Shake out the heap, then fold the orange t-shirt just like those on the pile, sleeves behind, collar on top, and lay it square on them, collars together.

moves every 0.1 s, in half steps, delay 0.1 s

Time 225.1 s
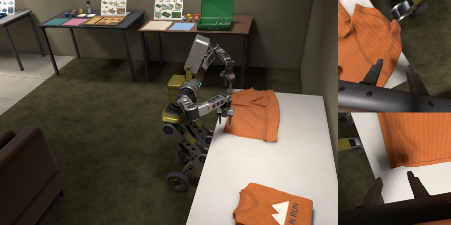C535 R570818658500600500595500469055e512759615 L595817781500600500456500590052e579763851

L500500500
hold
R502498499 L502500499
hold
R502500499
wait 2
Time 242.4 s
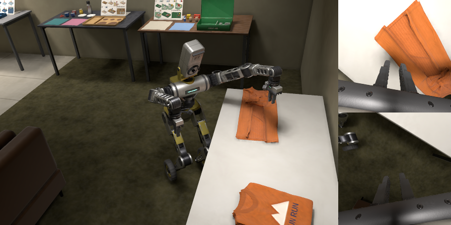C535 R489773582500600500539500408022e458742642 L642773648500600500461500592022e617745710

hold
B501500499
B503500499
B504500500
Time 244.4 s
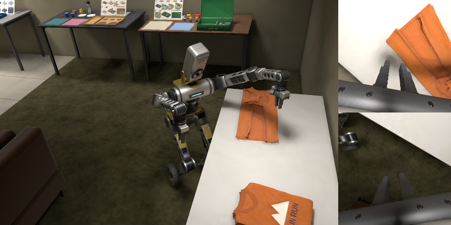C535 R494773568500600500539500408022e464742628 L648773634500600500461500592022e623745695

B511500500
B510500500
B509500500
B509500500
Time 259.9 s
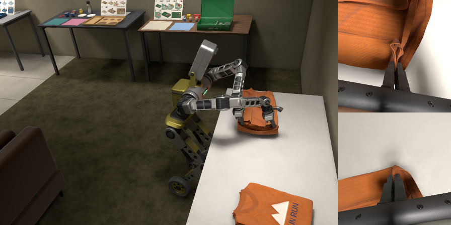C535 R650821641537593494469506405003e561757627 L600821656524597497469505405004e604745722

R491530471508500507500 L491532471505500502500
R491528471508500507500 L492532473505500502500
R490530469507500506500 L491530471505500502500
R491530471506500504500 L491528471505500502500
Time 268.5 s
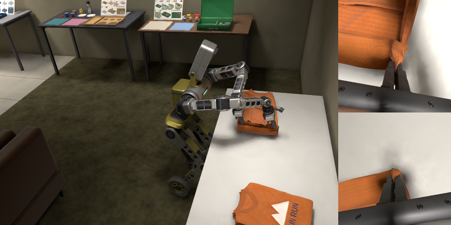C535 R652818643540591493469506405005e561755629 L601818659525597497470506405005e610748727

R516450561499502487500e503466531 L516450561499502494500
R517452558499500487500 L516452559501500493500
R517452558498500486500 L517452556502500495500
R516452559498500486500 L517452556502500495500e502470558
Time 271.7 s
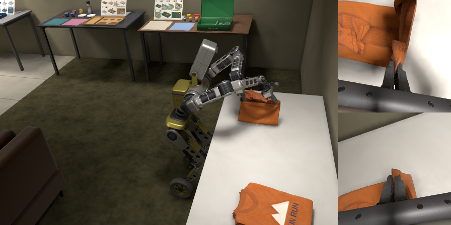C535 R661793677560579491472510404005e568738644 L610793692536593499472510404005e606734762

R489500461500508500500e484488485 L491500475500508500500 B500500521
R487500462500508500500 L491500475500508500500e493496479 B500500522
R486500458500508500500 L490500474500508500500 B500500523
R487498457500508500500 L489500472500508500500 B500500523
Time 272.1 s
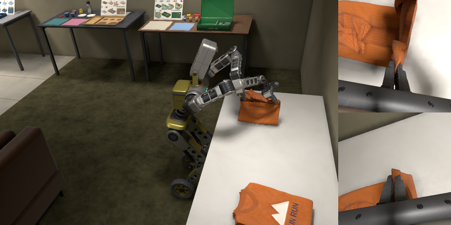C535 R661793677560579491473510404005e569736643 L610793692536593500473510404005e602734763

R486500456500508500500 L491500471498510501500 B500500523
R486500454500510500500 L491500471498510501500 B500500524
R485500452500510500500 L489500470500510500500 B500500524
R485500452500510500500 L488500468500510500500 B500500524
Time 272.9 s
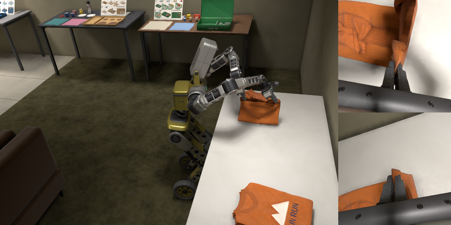C535 R662793678560579491473510404005e574733640 L610793693535594500473510404005e595736764

R483500448500510500500 L490500467498510501500 B500500525
R484500450500510500500 L488500468498510501500 B500500524
R486500449500510500500e478492475 L488500468500510500500e493496475 B500500524
R484500450500508500500 L490500467500510500500 B500500524
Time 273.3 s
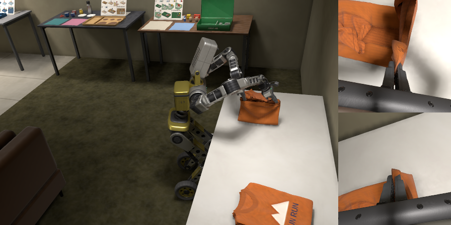C535 R662793678560579491473510404005e575732637 L610793692535594500473510404005e592736765

R485500452500508500500 L490498469499508498500 B500500524
R485500452500510500500 L490500469500508500500 B500500523
R486500454500510500500 L489500470500510500500 B500500522
R486498454499510498500 L489500470500510500500 B500500521
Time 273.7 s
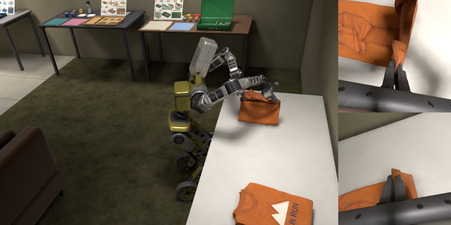C535 R662793678560579492473511404005e577731635 L610793692535594500473510404005e588736764

R486500456500510500500e479494479 L491500471500510500500 B500500521
R486500456500508500500 L492500473500508500500 B500500521
R486500460498508501500 L490500474498508501500 B500500520
R486500460498508501500 L490500474498508501500 B500500518
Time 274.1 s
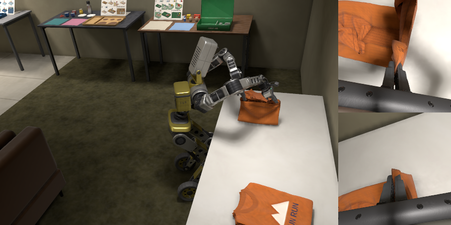C535 R662793677560579491472510404005e578731634 L610793692535594500473510404005e585737764

R488500459500508500500 L493500475500508500500 B500500517
R489502461500506500500 L493500475500508500500 B500500516
R489500466500506500500 L492500477500508500500 B500500516
R490500467500506500500e484498483 L493500479499506498500 B500500515
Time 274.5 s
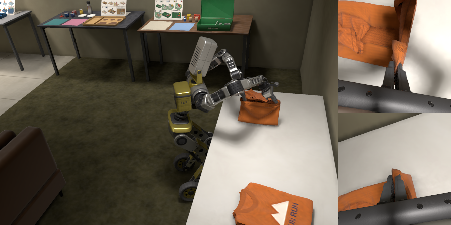C535 R661793676560579491472510405005e579731631 L610793691535594499472510405005e582738763

R490500469500506500500 L494500481499506498500 B500500513
R491500471500506500500 L494498481500506500500 B500500512
R489500472500506500500 L494500483500506500500 B500500511
R491500475500506500500 L493500484500506500500 B500500509
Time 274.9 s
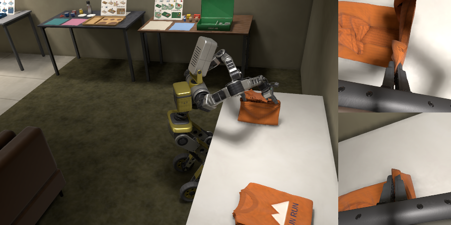C535 R661793675560579490471510405005e580731630 L610793691536593499471510405005e580739763

R493500479 L493500485 B500500508
R495500480500504500500 L494500487500504500500 B500500507
R494500483 L498500490 B500500505
R496500486499502498500 L499498492498502501500 B500500504
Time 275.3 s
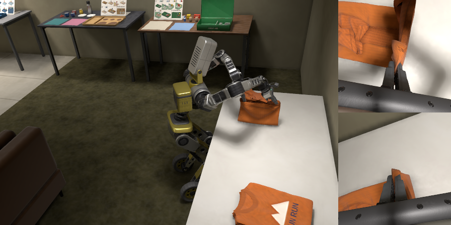C535 R660793674560580490470511405005e579732628 L609793690536593499470510405005e579739762

R497500488499502498500 L497500493498502501500
R497500493500502500500 L498500495500502500500
R497500493 L498500495
L498500496500502500500
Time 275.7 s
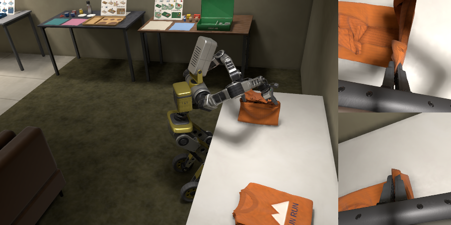C535 R660793672560579489469511405005e579733627 L609793689536593498470510405005e579739761

hold
R500498500
hold
hold
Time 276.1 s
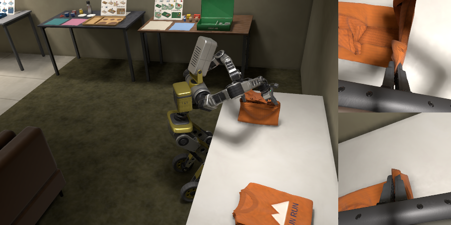C535 R660793672560579489469511405005e579733627 L609793689536593498469510405005e579740761

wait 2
R506484524e515504509 L506482524501500497500
R515466548502500499500e528510518 L514466546
R517460558502500499500e535512524 L518458560501500497500
R517460556504500498500e534512526 L517460558503500497500
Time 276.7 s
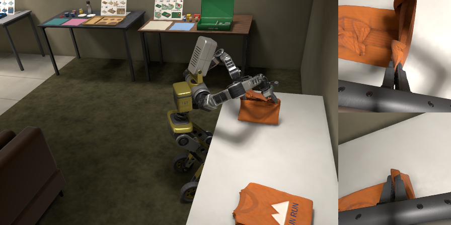C535 R662788679560579490469511405005e584734630 L611788695537593498469511405005e579737769

R517460556e535512528 L516460554503500497500
R517460556504500498500e530504537 L515460557503500497500
R517460556 L517460556503500497500
R517464558504498498500 L517464556505500496500
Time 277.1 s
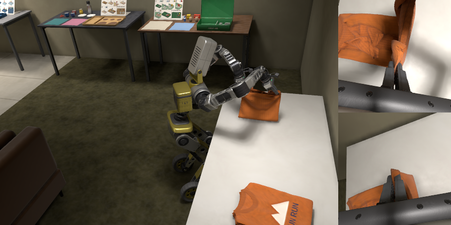C535 R665780691561579492469514406005e590735638 L614780708540592500470513406005e577734779

R520486563503500497500 L518486564
R521512570504500494500 L521510572504500498500
R522524573503500492500 L523524575504500498500
R522522573504500494500e523502564 L521524572505500498500e493510558
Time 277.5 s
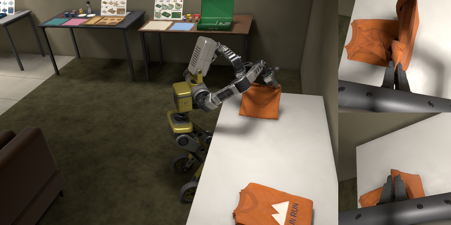C535 R669778705563578493470516406005e595735651 L619778722542591502470516406005e577735792

R520522574504500494500 L520522572506500499500e491510557
R520524574504500494500 L520522574e491514557
R521532570 L521532570502500499500
R520536568501500497500 L519538566502500499500
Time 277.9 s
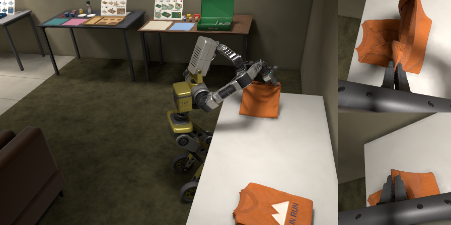C535 R674784721566575495470520407005e600737665 L623784738542590505470519407005e575738804

R519538566 L519540566
R519536562 L517536562
R511522539 L511522539
R503508512
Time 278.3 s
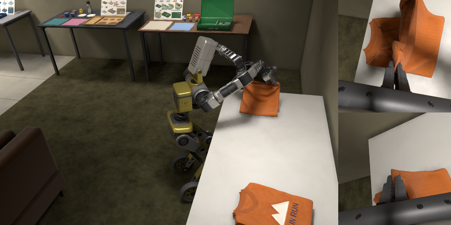C535 R678792735566575494470520407005e603743677 L627792751542590505470520407005e573744814

hold
L499500498
hold
hold
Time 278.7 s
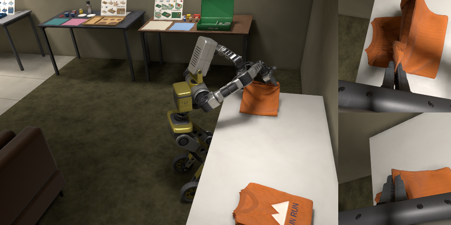C535 R678792735566575495470520407005e603743677 L627792752543590506470520407005e573744814

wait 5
R501500497 B500500501
L501498497 B500500502
R501498497 L501498497500502500500 B500500504
R502498495500502500500 L501500497 B500500506
R501500493 L500500496 B500500507
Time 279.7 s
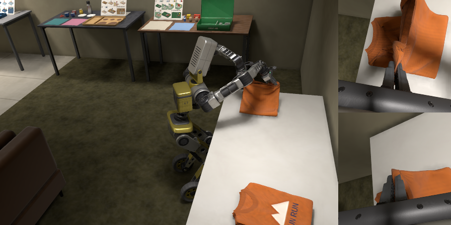C535 R678792736566575495470520407005e604743678 L627792752543590506470520407005e572744814

R501502488500502500500 L501500493500502500500 B500500508
R502500484500502500500 L504500489500504500500 B500500509
R502498484500502500500 L503500488 B500500511
R501500482500504500500e496492491 L503500488500504500500 B500500512
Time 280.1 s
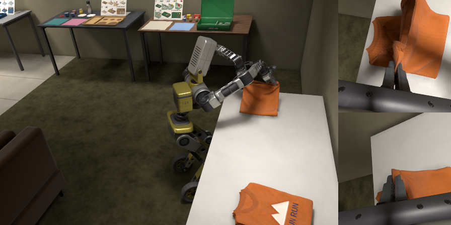C535 R678792738566575496472520406005e605743678 L627792753542590506471520406005e571744814

R501500478 L504500485500504500500 B500500513
R504500474500504500500 L505500482500504500500 B500500514
R505500472500506500500 L504500480500504500500 B500500516
R502500471500506500500 L506500480500506500500 B500500517
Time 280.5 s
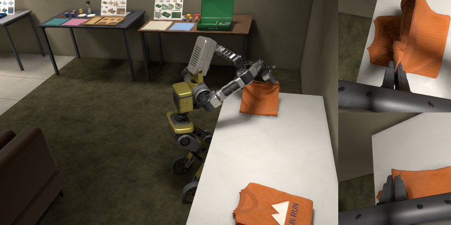C535 R678792739566575496472520406005e606741679 L626792754542590507473520406005e568744814

R503500468500506500500 L505500478500506500500e506494484 B500500518
R504500465500506500500 L506498475502506499500 B500500519
R505500463499506498500 L508498474502508499500 B500500520
R504500461499506498500 L507500473500508500500 B500500520
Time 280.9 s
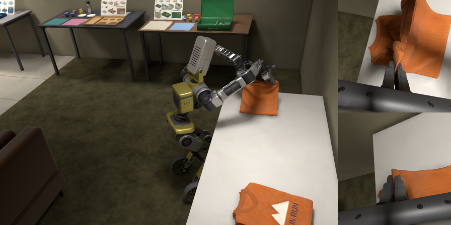C535 R677792741566575497473519406005e609741679 L626792755542590507473520406005e565743813

R504500456500508500500e496490471 L507500473500508500500 B500500521
R504500456500508500500e496490471 L508500470500508500500 B500500522
R504500456502508499500e498492470 L510500469499508498500 B500500523
R507500453500508500500 L510500469499508498500 B500500523
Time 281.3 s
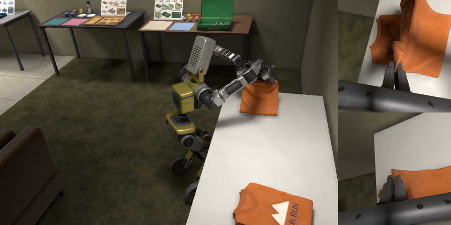C535 R677792742566575497474520406005e611739679 L626792756542590507474520406005e562744812

R506500451500508500500 L509500467500508500500 B500500523
R506500451500508500500 L509500467500508500500 B500500524
R506500451500510500500 L511500466500510500500 B500500525
R506500449500510500500 L511500466500510500500 B500500525
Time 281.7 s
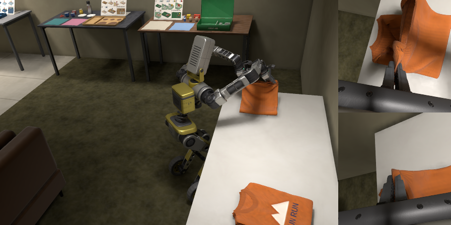C535 R677792743566575498474520405005e614738678 L626792757542590508474520405005e559744811

R505500447500508500500e495494465 L510500465500508500500 B500500524
R507500447500508500500e494494463 L509498463500510500500 B500500524
R507500447500510500500e497496464 L509498463500510500500 B500500525
R507500448500510500500e497498464 L510500465500508500500 B500500525
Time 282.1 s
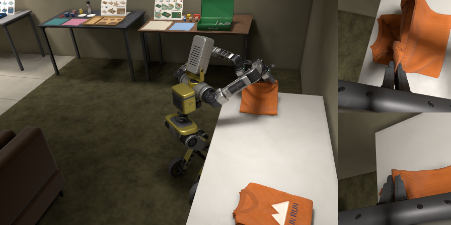C535 R677792744566575498475520405005e617737678 L625792757542590508475520405005e556745808

R507500448500510500500 L512500464500510500500 B500500525
R507500447500510500500 L512500464500510500500 B500500524
R507500447500510500500 L510500465500510500500 B500500524
R507500448500508500500 L510500465500510500500 B500500523
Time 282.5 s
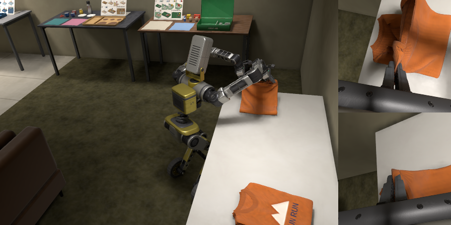C535 R677792744566575498475520405005e620738677 L625792758542590508475520405005e553746806

R506500449500508500500 L511500466499508498500e511496475 B500500523
R506500449500508500500 L510500465500508500500 B500500522
R506498451499508498500e493498466 L509498467500508500500 B500500522
R507500453500510500500 L510500469500510500500 B500500521
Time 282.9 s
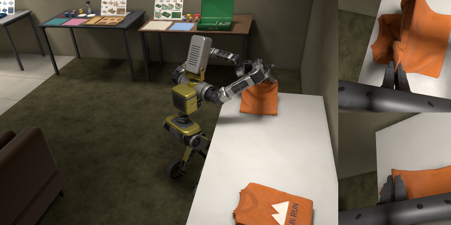C535 R677792744566575498476520405005e622738676 L625792758542590508475520405005e550746803

R506500455500510500500 L510500469500510500500 B500500520
R505500454500508500500 L510500469502508499500 B500500519
R506500455500506500500 L510500469502506499500 B500500518
R505500458500506500500 L509498472499508498500 B500500517
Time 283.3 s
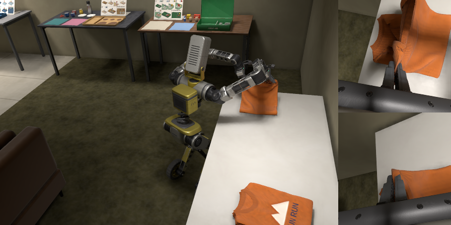C535 R677792744566575498475520405005e625740675 L625792757542590508475520405005e548747800

R504500461500508500500 L508500474500508500500 B500500516
R503500463500508500500 L506500475500506500500 B500500515
R504500465500506500500e496502476 L506500475500506500500 B500500514
R505500467499506498500 L507500477500506500500 B500500513
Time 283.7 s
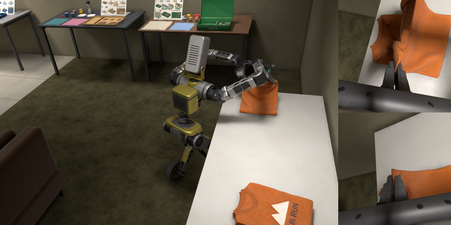C535 R677792743566575498474520405005e626741674 L625792757542590508474520405005e547747798

R505500472 L506500480500506500500 B500500512
R505500472500504500500 L507500481 B500500510
R504500474500506500500 L505500482500504500500 B500500508
R503500477 L504500485500504500500 B500500507
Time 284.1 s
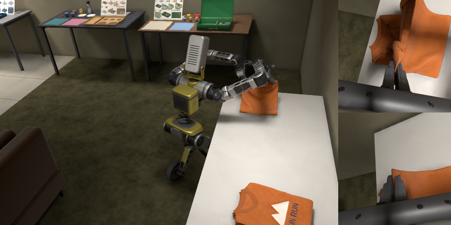C535 R677792742566575497474519406005e627743673 L626792756542590507474520406005e546748796

R503500481502504499500 L503500488500504500500 B500500506
R502500484 L504500489 B500500505
R503500488500502500500 L503498492500502500500 B500500503
R502500490 L501498493 B500500502
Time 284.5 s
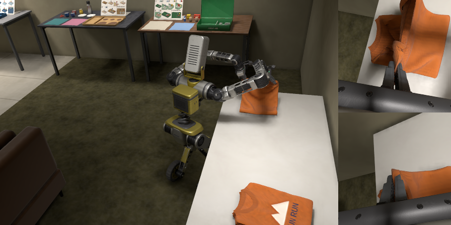C535 R677792740566575497473520406005e628744671 L626792755542590507473520406005e546748795

R500500491500502500500 L501500493500502500500
R501500493 L502500495
R501500493 L503500497
hold
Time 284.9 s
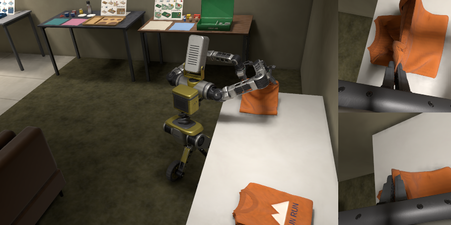C535 R678792739566575496472520406005e628745670 L626792754542590507473520406005e546749794

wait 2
R500500500
hold
R501502502 L501502502
R504518509497500508500e509508516 L505518511495500502500
R508536518494500516500e518514531 L509536520490502502500
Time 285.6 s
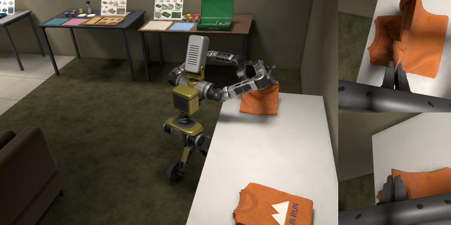C535 R678792739566575496472519406005e629746671 L627792754542591506472519406005e546750795

R511544524493500519500e521520537 L510544526488502503500
R511542524493500519500e520522539 L509542525486502504500
R510542522494500520500e520524539 L510542522486502504500
R510542522494500520500e518522540 L511542524486502504500
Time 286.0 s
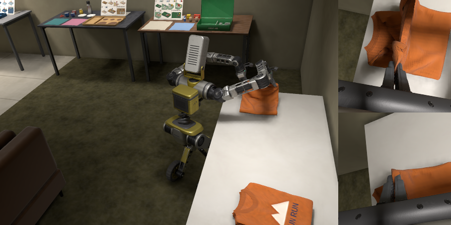C535 R680802744554584491470510405005e633750680 L629802760540592497471509405005e547757801

R509544520491500519500e516524541 L509542525488502503500
R508544523490500518500e516528545 L509544525486502504500
R509546525482500519500e514528564 L510548526478502505500
R510548526474500520500e510528585 L508550527469500510500
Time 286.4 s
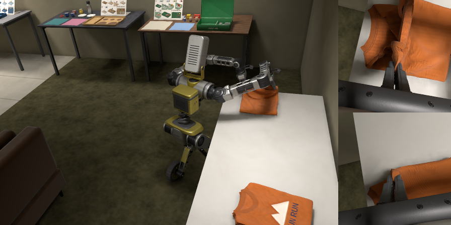C535 R682811749541590485469499405004e637756691 L631811765537592487469499405005e546766806

R508550527469502518500e504532597 L506550528466500511500
R508552527469502518500 L508550527466500511500
R508550527469502518500 L508550527467500510500
R509546525471502518500 L507546525469500510500
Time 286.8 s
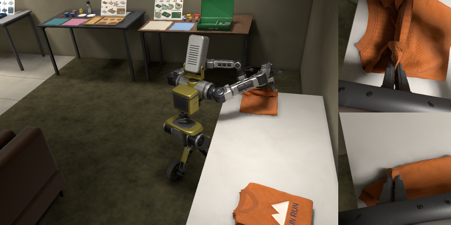C535 R684822755527589464470473409004e636764714 L633822771529589464470473408005e547779808

R505528515483500510500 L505528515481500506500
hold
L499498498500500500500
hold
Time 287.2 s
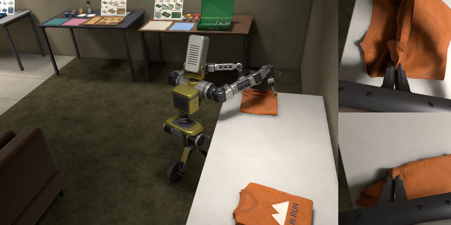C535 R684827757521587455472461412004e634769722 L633827774526585454472461412004e547783807

hold
hold
hold
R499498498
hold
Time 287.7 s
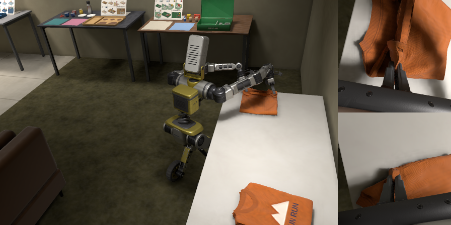C535 R684827757522587455472462412004e634768722 L633827774526585454472461412004e547783807

hold
R502500499
hold
R498502495496500502500 L499502494496500502500
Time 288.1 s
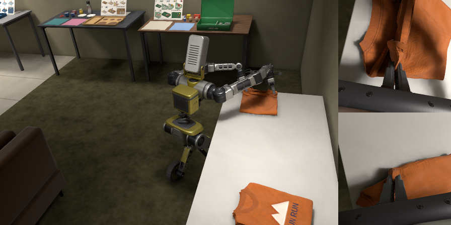C535 R684827757521587455472462412004e634768722 L633827774526585454472461412004e547783807

R495504485490500502500 L495504485491500504500
R495506478486500504500 L494506476488500503500
R493508475486500504500 L493506475486500504500
R494506481490500502500 L494506481489500505500
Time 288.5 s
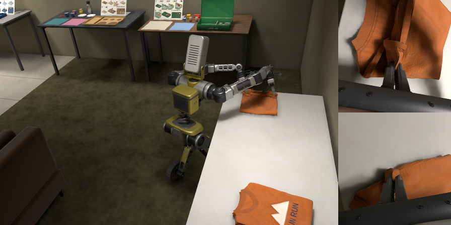C535 R683828753520584449473454415004e634769722 L632828770524582448473454415004e547785806

R498502490495500502500 L496504491495500502500
hold
hold
hold
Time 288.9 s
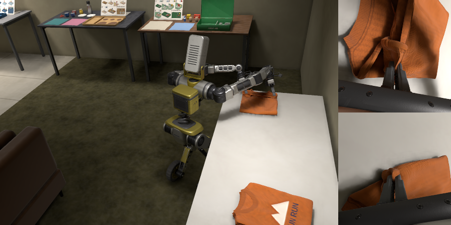C535 R683828752519583447473452416004e634769722 L632829769524581446473452417004e547786806

hold
hold
R500502500
hold
R499502498
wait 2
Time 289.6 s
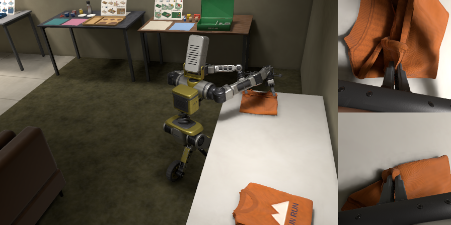C535 R683829752519583447473452416004e634770721 L632829769524581446473452416004e547786806

R500500500500500500523 L500500500500500500523
hold
hold
hold
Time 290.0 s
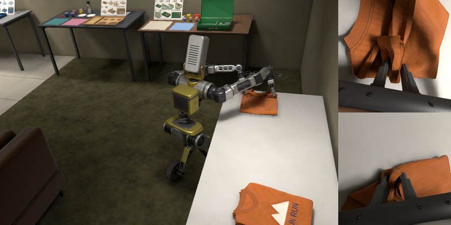C535 R683829752519583447473453416027e634770721 L632829769524581446473452416027e547786806

hold
hold
R502496504 L501496502
R503476516511502500500 L503476516509502500500
R508452532522502499500 L505452531517502499500
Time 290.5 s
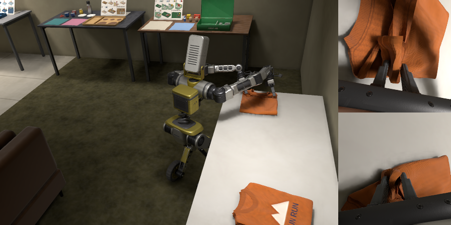C535 R683828752519583447473453416027e634769721 L632828769523581446473452416027e548784806

R508438538527502497500 L506440537522502499500
R508438538527502497500 L505440540522502499500
R506438528527502497500e497460484 L502436530525502497500
R501434517527502497500 L497432519529502496500e497436493
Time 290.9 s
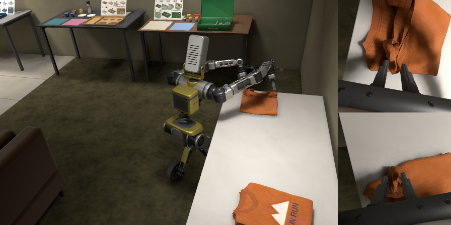C535 R685815760520591464471471409027e633762719 L633815777523588460471467410027e549774804

R497430512527500497500 L494432511531502495500
R499432512527500497500 L497432512531500495500
R499432513527500497500 L498432514531500495500
R499436512524502496500 L497436512529500496500
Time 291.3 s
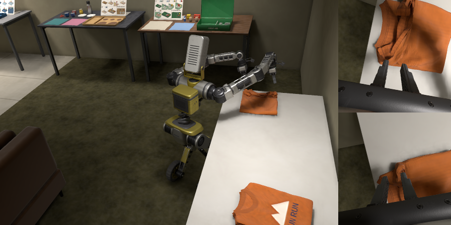C535 R684800763522596483470491405027e634754711 L632800780527594481470489405027e548761801

R499460507516502497500 L497460508518500496500
R499486503
hold
hold
